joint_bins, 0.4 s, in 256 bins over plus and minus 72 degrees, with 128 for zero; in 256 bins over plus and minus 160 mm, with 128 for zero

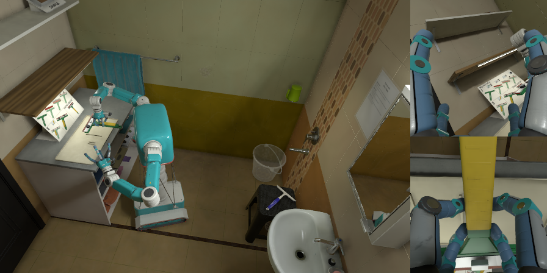R joints 88 57 -54 116 -74 105 -125, 380 -179 199, 0 0 -100, 90 43 0, 38, tips 0 -25 121, 25 0 122, 0 26 122, -25 0 121. L joints 11 89 -17 133 -124 -43 -46, 364 234 332, 32 -79 53, -95 -27 18, 126, tips 0 73 123, 73 0 123, 0 -73 123, -73 0 123. Torso joints 385. Base. Camera 78 1473 1541, -23 -70 -68, -97 25 7

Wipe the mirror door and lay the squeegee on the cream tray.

127 127 127 125 127 128 125 46 128 128 128 128 128 128 128 128 128 128 128 128 132 126 125 126 126 130 130 255 128 128 128 128 128 128 128 128 128 128 128 128 128 146 130 134
